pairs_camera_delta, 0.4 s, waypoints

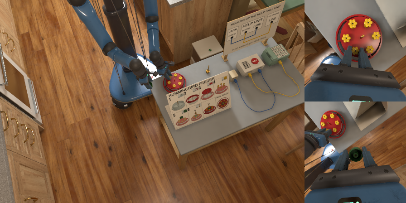R -15 -111 1642, 34 41 85, -5 91 -42, 43. L 122 -180 1868, 47 52 72, -39 85 -36, 23. Base. Camera 1690, -7 -42 -91

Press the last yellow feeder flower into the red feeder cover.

R: position x=+1 y=+2 z=+0 rotation rx=+0.2 ry=+0.4 rz=+0.3 grip=-10 | L: position x=+0 y=-3 z=-7 rotation rx=+0.4 ry=-1.0 rz=+0.2 grip=-23 | base forward=+0 left=+0 turn_left=+0.0
